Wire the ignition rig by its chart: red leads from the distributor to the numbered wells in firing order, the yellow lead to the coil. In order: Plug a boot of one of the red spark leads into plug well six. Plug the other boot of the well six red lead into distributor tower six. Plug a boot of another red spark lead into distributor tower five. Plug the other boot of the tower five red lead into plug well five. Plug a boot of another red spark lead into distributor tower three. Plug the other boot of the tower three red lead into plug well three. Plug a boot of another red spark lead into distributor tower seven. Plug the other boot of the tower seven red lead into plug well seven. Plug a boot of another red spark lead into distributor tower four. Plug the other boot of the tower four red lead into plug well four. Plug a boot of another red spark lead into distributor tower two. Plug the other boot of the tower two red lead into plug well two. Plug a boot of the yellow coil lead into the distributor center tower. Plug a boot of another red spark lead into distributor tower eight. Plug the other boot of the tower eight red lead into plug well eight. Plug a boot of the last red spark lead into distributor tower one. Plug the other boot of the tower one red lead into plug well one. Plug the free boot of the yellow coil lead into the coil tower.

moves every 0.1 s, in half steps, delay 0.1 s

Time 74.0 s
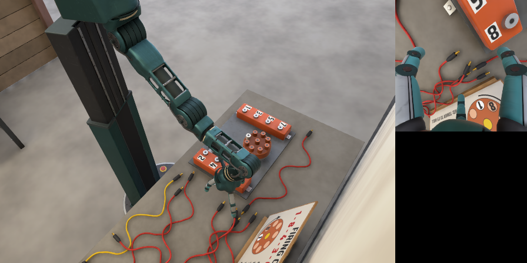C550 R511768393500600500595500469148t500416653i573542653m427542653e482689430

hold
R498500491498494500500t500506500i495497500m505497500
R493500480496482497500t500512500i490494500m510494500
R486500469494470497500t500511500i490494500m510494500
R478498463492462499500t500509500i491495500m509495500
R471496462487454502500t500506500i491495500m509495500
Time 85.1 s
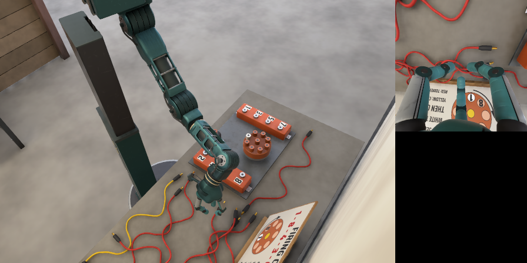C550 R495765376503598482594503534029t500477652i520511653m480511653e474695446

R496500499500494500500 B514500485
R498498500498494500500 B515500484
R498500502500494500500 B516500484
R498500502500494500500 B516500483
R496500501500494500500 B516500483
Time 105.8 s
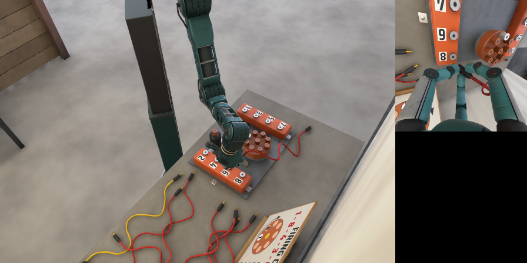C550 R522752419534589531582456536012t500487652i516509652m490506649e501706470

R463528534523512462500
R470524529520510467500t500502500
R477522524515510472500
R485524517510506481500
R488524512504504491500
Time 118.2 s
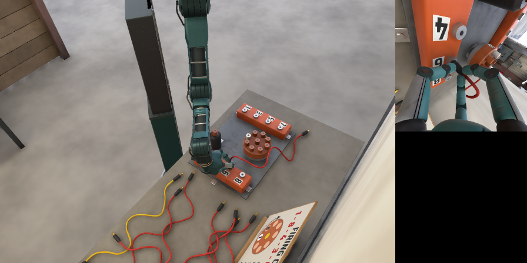C550 R514768429562568540557427536014t500479652i510506649m489507650e489710478

Rt500498501i512507504m490506503
Ri514508504m488507503
Rt500498500i515509504m487508503
Rt500499500i506504501m494503501
Ri499500500m501500500
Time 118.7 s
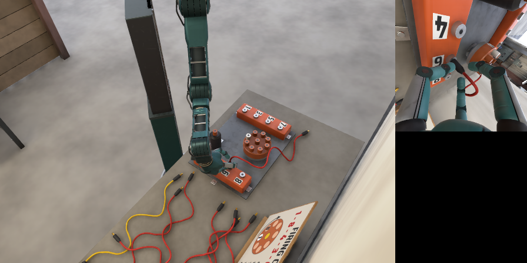C550 R514767428562568540557426536034t500477653i523513653m478513653e489710478

hold
Ri497498500
R500500502
hold
R491490494
R477474483
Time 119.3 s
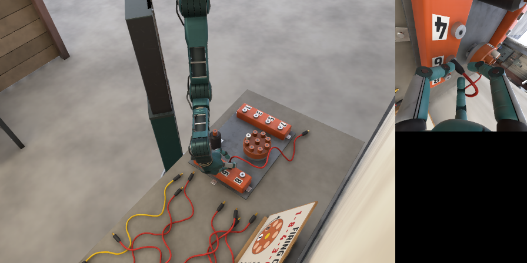C550 R514768429562568540557426536031t500477653i520512653m480512653e489710478

R458454472
R443438465
R451430468499506496500
R477432481498520487500
R513444505500534480500
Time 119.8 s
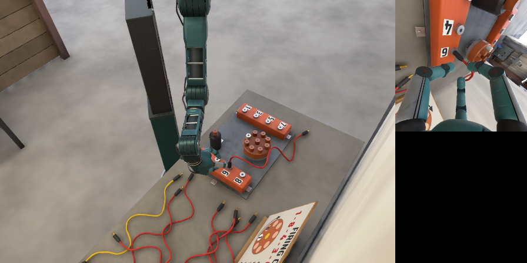C550 R504755422563567538557426536030t500477653i520512653m480512653e485707472

R546458527501544474500
R568466541506548471500
R575468545512550470500
R579470543519548473500
R582476540525546474500
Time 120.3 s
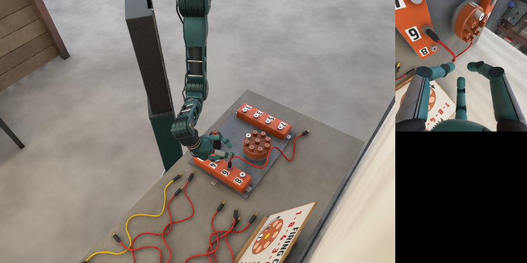C550 R516743427586550510549414512030t500477653i520512653m480512653e486713487

R582482538533544478500
R581490534538544483500
R582496532543540488500
R582502530548536493500
R581506525552534495500
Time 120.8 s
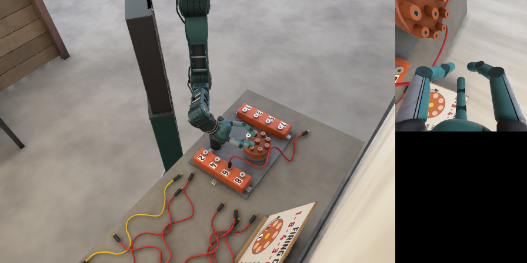C550 R538738436592536486531410469030t500477653i520512653m480512653e490716503

R579508521553532498500
R579508521555528502500
R579504521556526504500
R579502521556524506500
R579500521555522508500
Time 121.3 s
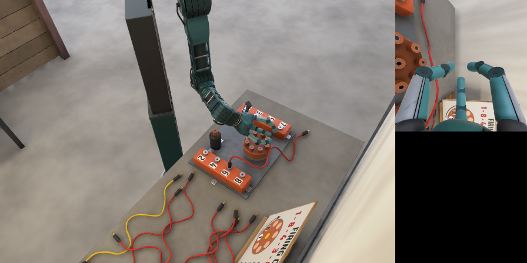C550 R558740442587545480515436424030t500477653i520512653m480512653e492716502

R580498519557522511500
R578496519557522513500
R576492518556522515500
R574490518556522515500
R566490516554520516500
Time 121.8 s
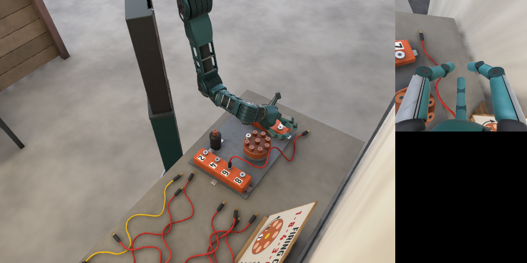C550 R579740448577563490501483402030t500477653i520512653m480512653e500714492

R558490517548518515500
R546490515538516513500
R534492515531512510500
R521494510519506506500
hold
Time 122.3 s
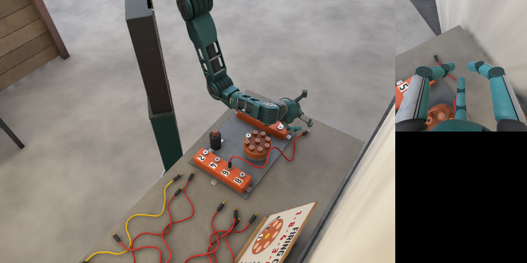C550 R592738453568573506485521403030t500477653i520512653m480512653e510710484

R502498500502502500500
hold
hold
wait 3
R500502500
hold
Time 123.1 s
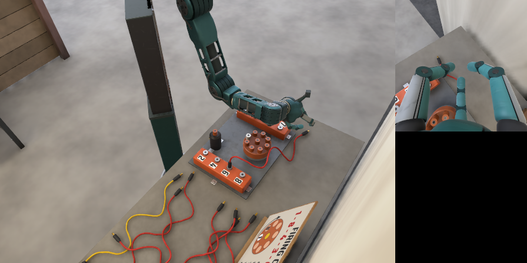C550 R593737454567574507483525405030t500477653i520512653m480512653e511709483

R500502500
hold
hold
hold
R500508500e500508500
R500524500e500524500
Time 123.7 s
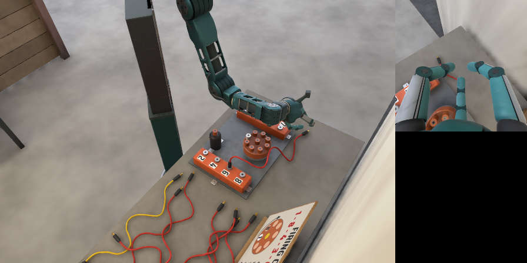C550 R593738454567574507483525405030t500477653i520512653m480512653e511709483

R500540500e500538500
R500552500e500544500
R500552500e500544500
R500548500e500544500
R500542500e500542500
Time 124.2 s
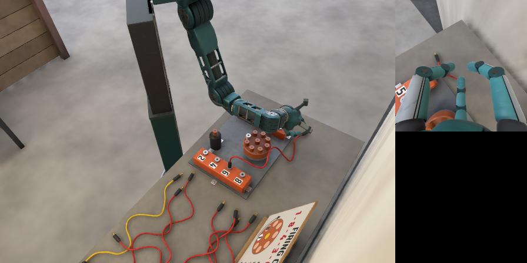C550 R593749454567574508483525405030t500477653i520512653m480512653e511718483

R500542500e500542500
R500540500e500542500
R500534500e500542498
R500520500e500532498
hold
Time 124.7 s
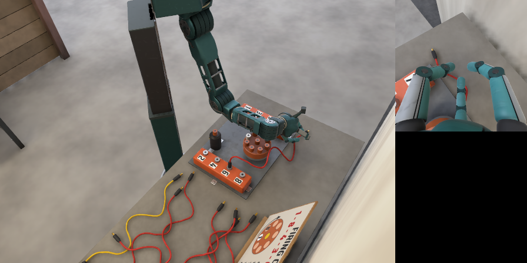C550 R593760454567574507483525405030t500477653i520512653m480512653e511730483

hold
hold
hold
R502500502502500500500
R507498507509502508500t500497500i503501500m498501500
R511496516517506515500
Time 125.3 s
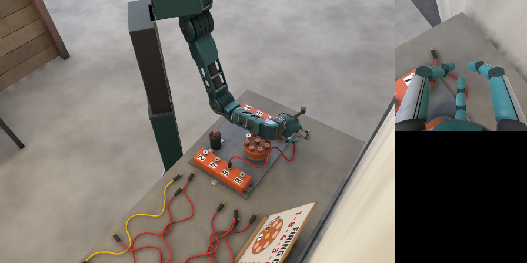C550 R593760454567574508483525405030t500477653i520512653m480512653e511731483

R518494524526510523500
R523494531535512529500
R526490535540514534500
R526490537542516536500
R524494537542518536500
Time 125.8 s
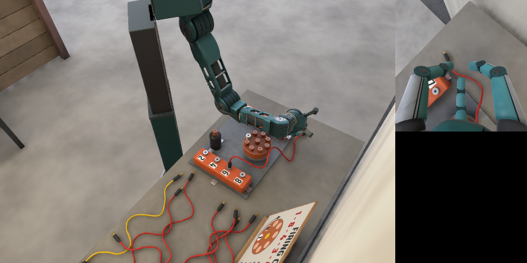C550 R598758461551583523467543416036t500474653i523513653m478513653e518728480

R522504535538516534500
R522534535526510523500
R521562530510504510500
R514568523502502502500
R509556516
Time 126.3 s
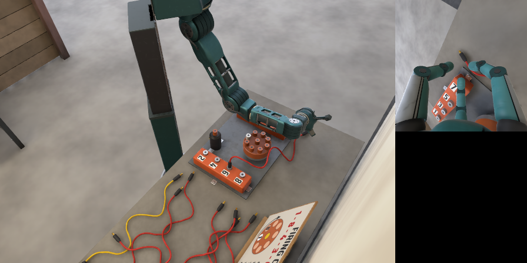C550 R603764470533585542447553434036t500474653i523513653m478513653e525724478

R506536509
R504518503
R502506500
hold
R500500500
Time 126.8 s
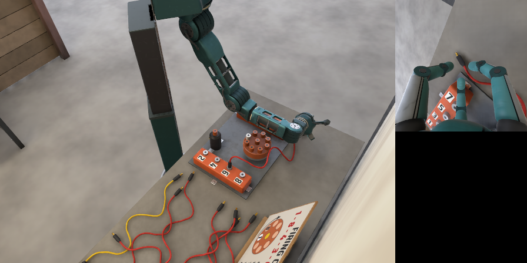C550 R605773472533585541447553434036t500474653i523513653m478513653e526724479

hold
hold
R504514511502500498500t500503499i496498499m503498499
R508528522t500506498i491495497m508495497
R509536528502500498500t500502500i496498499m503498499
R509534526502500498500i501501501m499501501
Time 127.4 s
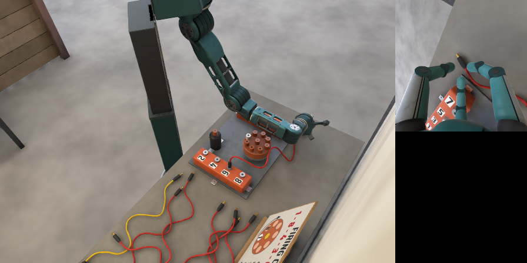C550 R606777475534584542447554435026t500478651i518510651m482510651e526724479

R506530523i504502501
R505522517500502498500
R504516513
R503508507502500498500
R502504502
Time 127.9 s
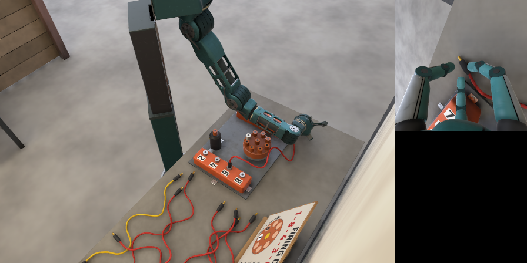C550 R608783480535583543447556436031t500476652i521512652m480512653e527724481

hold
hold
R500498500
hold
hold
R503516505498500500500
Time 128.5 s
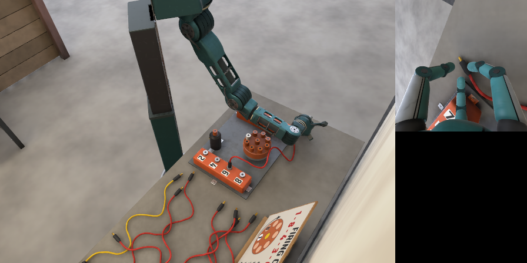C550 R608783480535583544448556436031t500476652i521512652m480512653e528724481

R508530510
R508528510
R507518505
hold
R500502500
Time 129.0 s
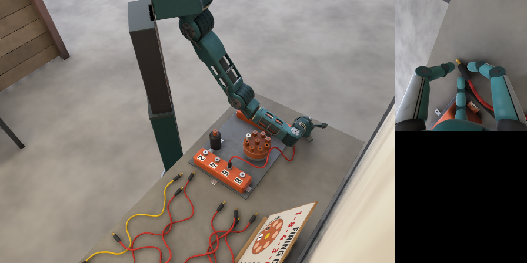C550 R609788482535583543448556435031t500476652i521512652m480512653e531722480

hold
hold
Rt500510500i491495500
Rt500511500i482490492
Ri481489489m510494500
Rt500504500i482489488m514492496
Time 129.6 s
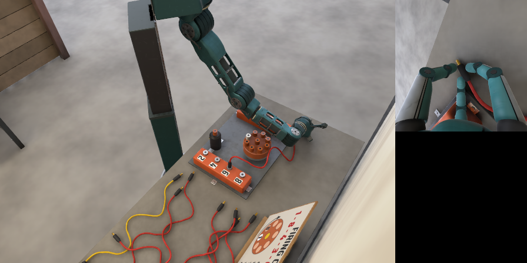C550 R609789482536583543448556435020t500484653i514508651m480511652e531721480

Rt500503500i483490487
Rt500505499i483490487
Rt500506498
Rt500507497
Rt500508496
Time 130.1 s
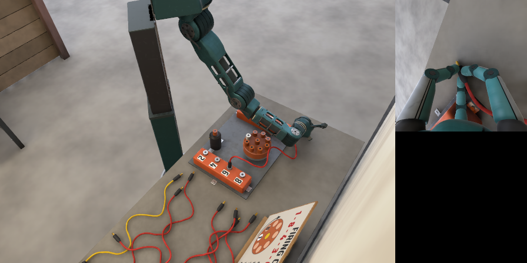C550 R609788482535583543448556436013t500487653i508505648m481511654e531721480

Rt500508495
hold
hold
hold
hold
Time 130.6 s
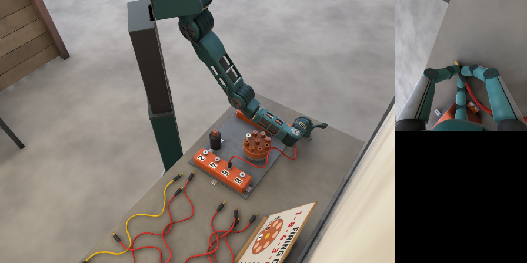C550 R609788482535583543448556436012t500488652i508505648m481511654e531721480

hold
R502500500
R502496500
R502490502
R500482502
R500476500
R500478500
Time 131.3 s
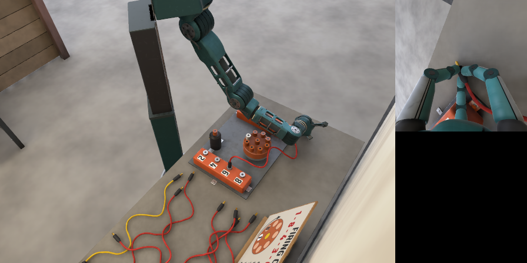C550 R609786482535583543448556435010t500489651i507504647m481511654e530723481

R500482500
R500490500
hold
hold
hold
hold
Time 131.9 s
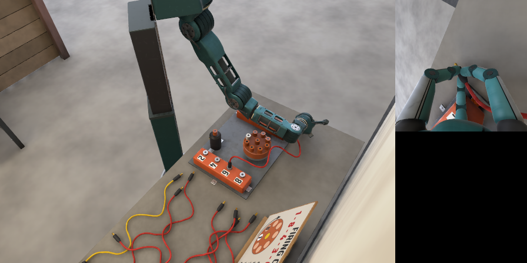C550 R609783482535583543448556435010t500490651i506504647m481511654e528724482

R501494494494496499500
R500490488486492499500
R500484480478488498500
R496480477474484499500
R493476472465482500500
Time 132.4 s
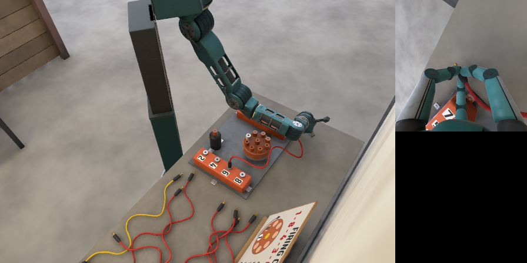C550 R609781479534587535453548426010t500490651i506504647m481511654e528724482

R490474468461480501500
R486474467457478502500
R484474468453476503500
R481476470450474507500
R483476470451476509500
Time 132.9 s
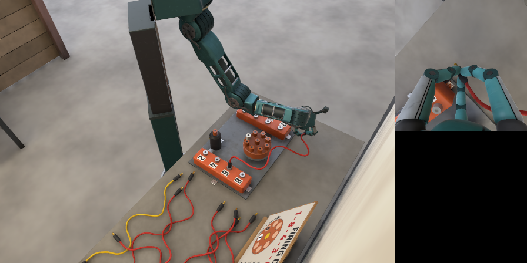C550 R606774470528596506470515406010t500490651i506504647m481511654e528725484

R486476469451478509500
R488478465451478509500
R490480466451480511500
R494482466453482512500
R495486471459486511500
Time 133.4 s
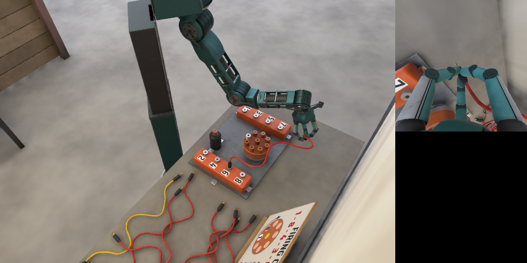C550 R602768460523592469489470405010t500490651i506504647m481511654e529726489

R497488475466488510500
R497490481472490507500
R497492485478492506500
R498496491487496504500
hold
